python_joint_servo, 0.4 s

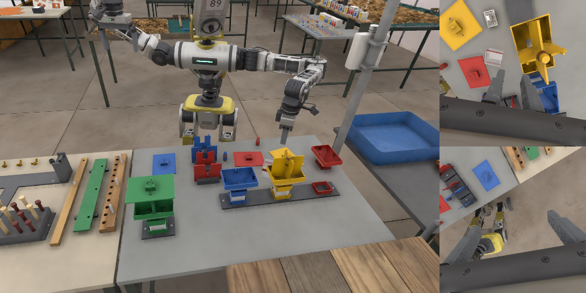R joints 167 56 -125 101 -46 115 -138, 301 -300 1317, 0 0 -100, 0 -100 0, 110. L joints 102 65 -96 94 95 -94 105, 453 367 1060, 1 0 -100, 97 -23 1, 28. Torso joints 463. Base. Camera 1296 199 1651, -79 -8 -61, -12 99 3
right.servo_j([2.911, 0.976, -2.173, 1.755, -0.795, 2.010, -2.407])
right.gripper.move(0.110)
left.servo_j([1.785, 1.140, -1.683, 1.633, 1.661, -1.642, 1.828])
left.gripper.move(0.028)
torso.move(0.463)
base.move(0.000, 0.000, 0.000)

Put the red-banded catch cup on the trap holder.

left.servo_j([1.645, 1.266, -1.726, 1.916, 1.563, -1.480, 1.987])
